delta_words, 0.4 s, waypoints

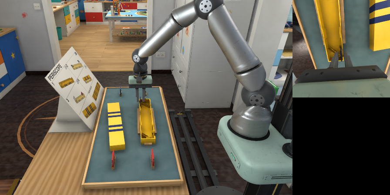R -23 546 961, 1 100 0, -100 0 -6, 18. Camera 609, 1 49 87, 100 -1 0

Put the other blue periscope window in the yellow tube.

R left 3 up 34 away 3
